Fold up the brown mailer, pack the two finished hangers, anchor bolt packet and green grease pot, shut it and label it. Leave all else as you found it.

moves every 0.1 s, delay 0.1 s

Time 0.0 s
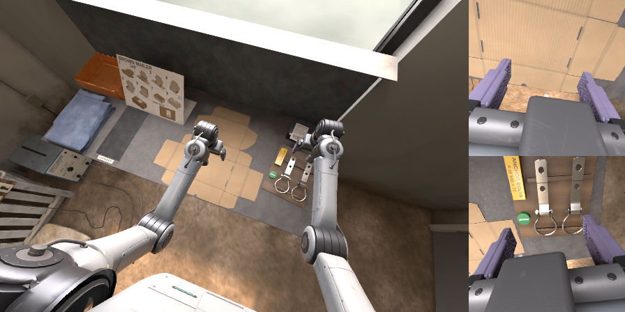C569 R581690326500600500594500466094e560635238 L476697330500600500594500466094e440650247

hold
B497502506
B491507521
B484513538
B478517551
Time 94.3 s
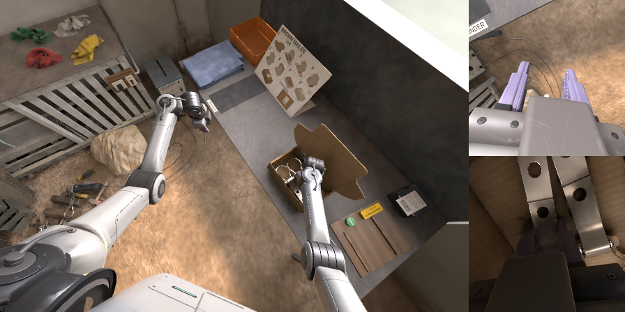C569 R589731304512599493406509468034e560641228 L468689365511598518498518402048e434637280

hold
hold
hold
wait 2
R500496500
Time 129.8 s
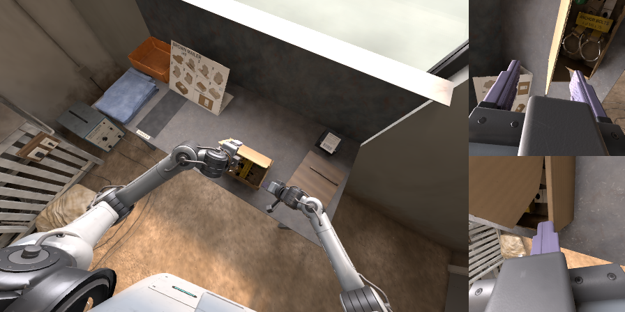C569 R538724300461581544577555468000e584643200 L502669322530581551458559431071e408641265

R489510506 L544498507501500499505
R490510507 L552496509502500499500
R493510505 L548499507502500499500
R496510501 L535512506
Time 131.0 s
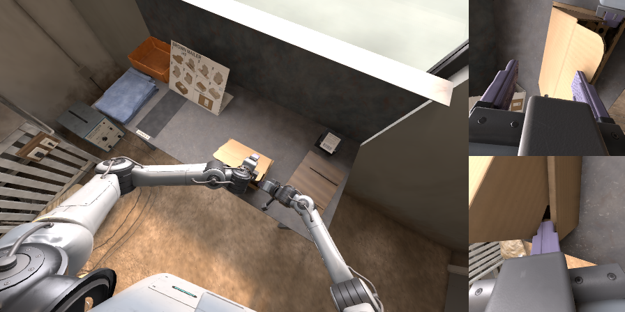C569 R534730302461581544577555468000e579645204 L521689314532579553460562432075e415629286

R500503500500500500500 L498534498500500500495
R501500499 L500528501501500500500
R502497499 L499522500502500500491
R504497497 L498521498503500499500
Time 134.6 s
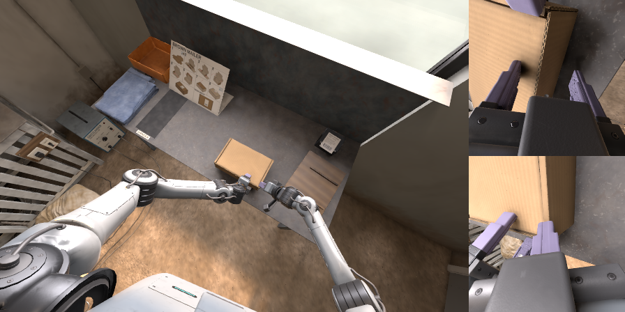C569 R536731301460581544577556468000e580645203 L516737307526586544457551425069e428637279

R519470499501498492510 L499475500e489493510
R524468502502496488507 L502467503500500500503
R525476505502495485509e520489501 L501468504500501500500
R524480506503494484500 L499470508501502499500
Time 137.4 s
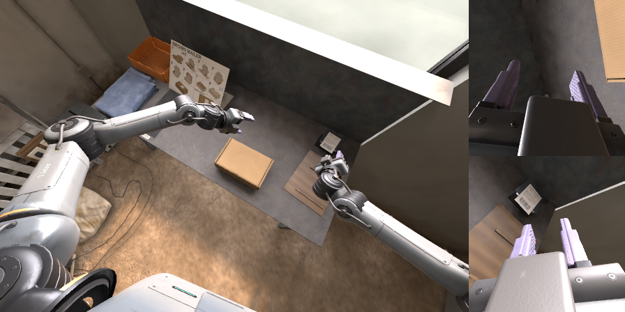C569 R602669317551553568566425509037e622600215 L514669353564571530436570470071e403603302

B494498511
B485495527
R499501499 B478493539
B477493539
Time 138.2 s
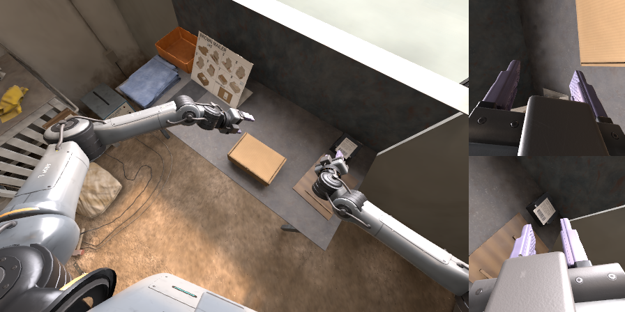C569 R602670317552553567566425509037e622600216 L514669353564571530436570470071e403603302

hold
hold
hold
hold
R500502500 L500502500
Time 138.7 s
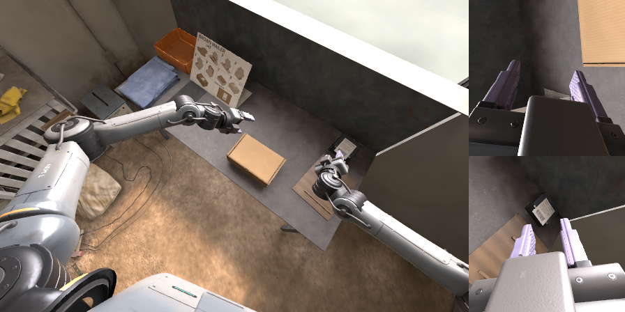C569 R602669317551553568566425509037e622600215 L514669353564571530436570470071e403603302

R500507500e500507500 L500507500e500507500
R500513500e500514500 L500513500e500514500
R500518499e500519500 L500519499e500519500
R500522500e499520501 L500522500e500521500
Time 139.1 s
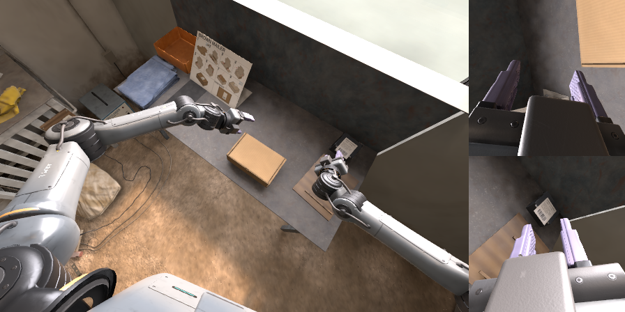C569 R602670317551553568566425509037e622600216 L514669353564571530436570470071e403603302

R500526500e499522502 L500525500e501522499
R500523500e499521501 L500523500e500521500
R500520500e500520500 L500520500e500520500
R500519500e500520500 L500519500e500520500
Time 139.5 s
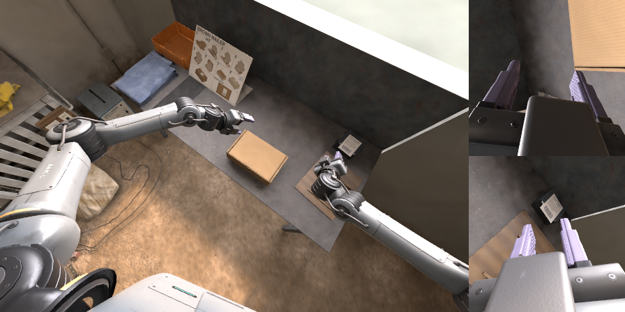C569 R602671317551553568566425509037e622601216 L514671353564571530436570470071e403603302

R500520500e500520500 L500520500e500520500
R500521500e500520500 L500521500e500520500
R500519500e500520500 L500519500e500520500
R500519500e500520500 L500519500e500520500
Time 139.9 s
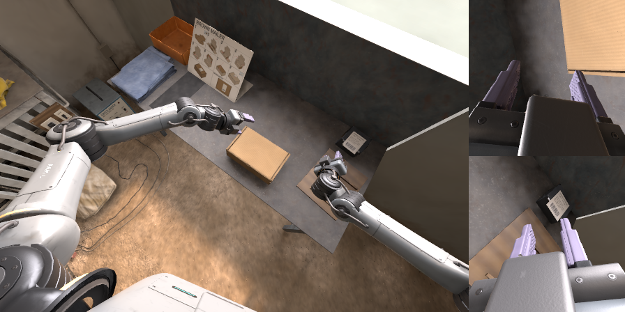C569 R602671317551553568566425509037e622601216 L514671353564571530436570470071e403603302

R500520500e500520500 L500520500e500520500
R500520500e500520500 L500520500e500520500
R500519500e500519500 L500519500e500519500
R500518500e500519500 L500518500e500518500
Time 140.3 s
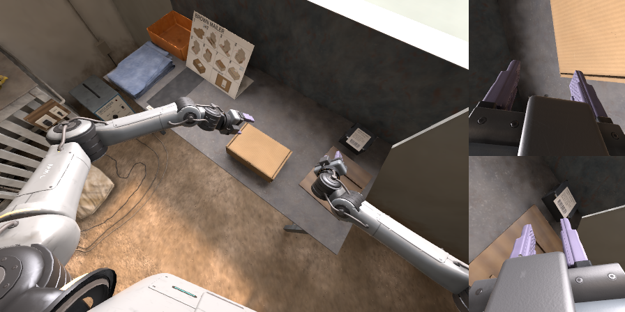C569 R602671317551553568566425509037e622601216 L514671353564571530436570470071e403603302

R500518500e500519500 L500518500e500518500
R500519500e500519500 L500518500e500519500
R500519500e500519500 L500519500e500519500
R500517500e501518499 L500517500e499518500
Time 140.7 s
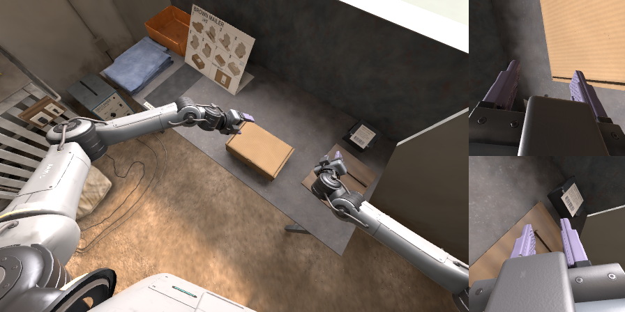C569 R602671317551553568566425509037e621601216 L514671353564571530436570470071e403603302

R500512500e502517498 L500512500e498516501
R500506500e502510498 L500506500e499509501
hold
L500500501
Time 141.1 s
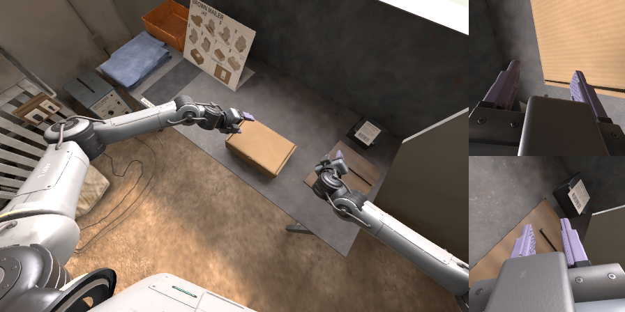C569 R602669317551553568566425509037e622600215 L514668353564571530436570470071e403602302

hold
hold
R502501500500500499500
R514502504498499493500
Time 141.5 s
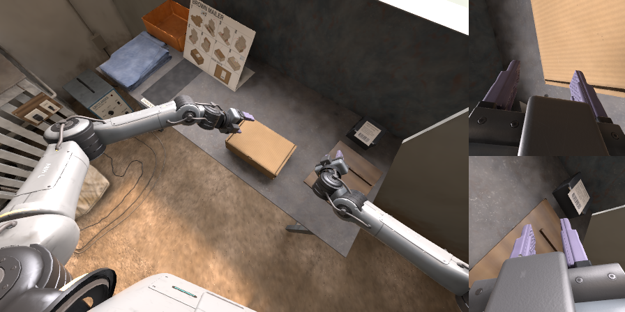C569 R602669317551553568566425509037e622600216 L514669353564571530436570470071e403602302

R527503508496498487500
R532504509495498484500
R532504508495498483497
R532505509495498483500
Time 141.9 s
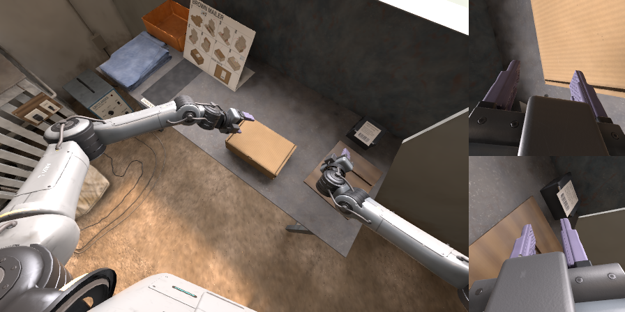C569 R612671320558547566552416514037e622597220 L514669353564571530436570470071e403602302

R534506512495498484500
R536508517496498487500
R537511521497499490500
R535514524498499494500
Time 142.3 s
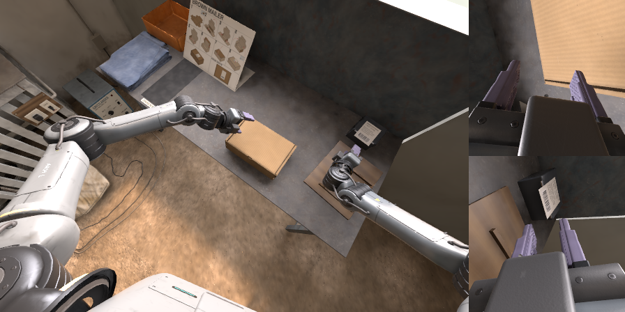C569 R627673326566537565530407522034e619596226 L514669353564571530436570470071e403602302

R529514525499499498500e486511515
R517509515
hold
R499502499
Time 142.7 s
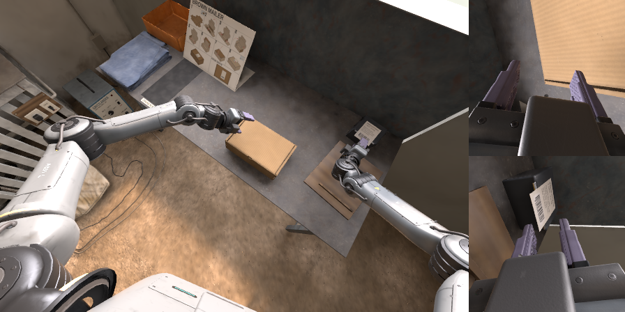C569 R639678335568534565524406524034e614600232 L514669353564571530436570470071e403602302

R499501500500501500500
hold
R500500500500500500500
R501502500
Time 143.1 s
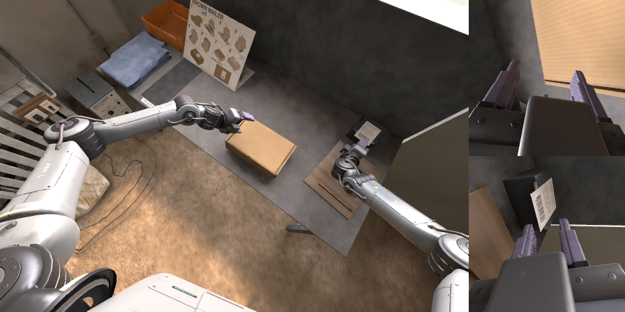C569 R639678335568534565525406524034e613601232 L514669353564571530436570470071e403602302

R505510505
R510517511
R512518513
R513515512
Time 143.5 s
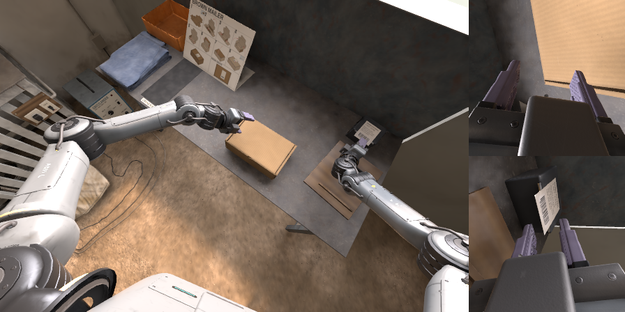C569 R642682337568534565525406524034e610604235 L514669353564571530436570470071e403602302

R513509511
R512503511
R512501511
R511501510
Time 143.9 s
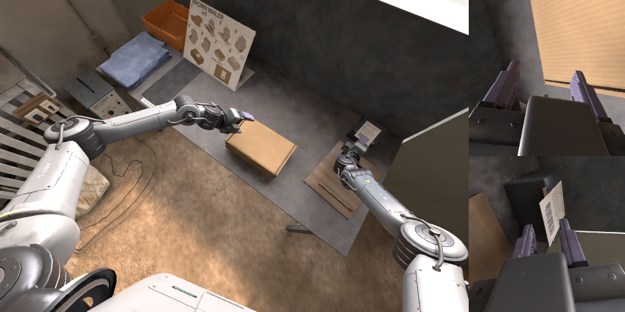C569 R647687343568534565524406524034e602609239 L514669353564571530436570470071e403602302

R506500506
R502500502
hold
R500500500500500500466
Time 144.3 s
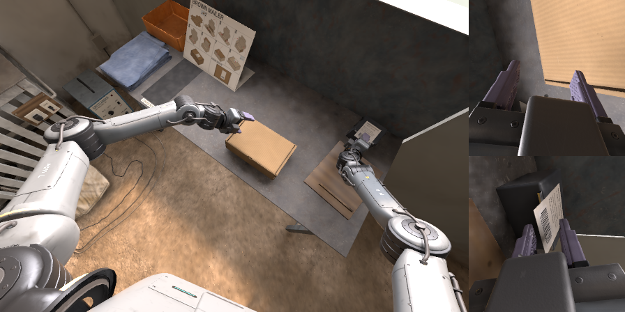C569 R650687346568534565525406524034e598611242 L514669353564571530436570470071e403602302

hold
hold
hold
hold
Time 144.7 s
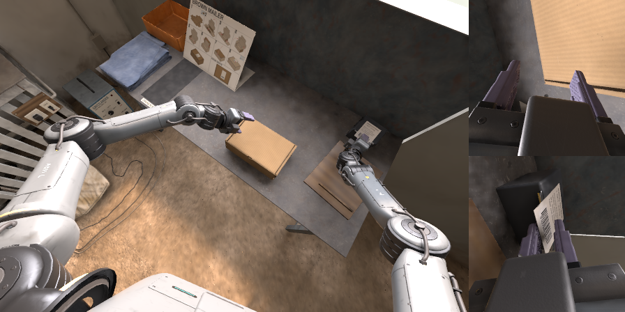C569 R650687346568534565525406524015e598611242 L514669353564571530436570470071e403602302

hold
hold
hold
R499495499
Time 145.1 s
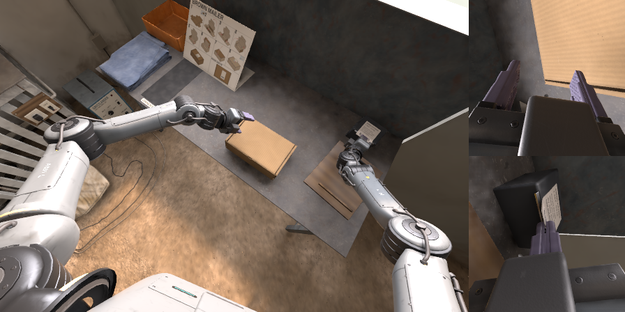C569 R651686346568533565524406523000e599611242 L514669353564571530436570470071e403602302

R499486499
R499478499
R500473500e521477493
R499468500
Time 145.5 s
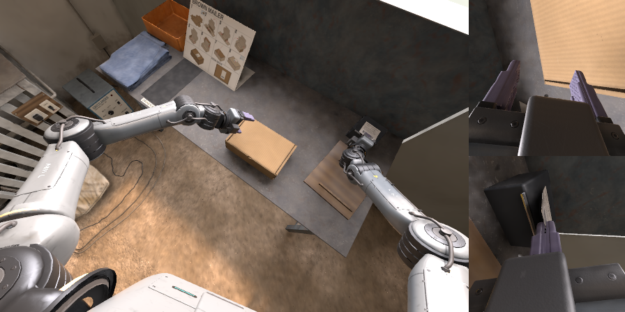C569 R650679345568534565525406524000e605606239 L514669353564571530436570470071e403602302

R495468499
R480476493500499500500
R464485488500498500500
R454493484500498500500
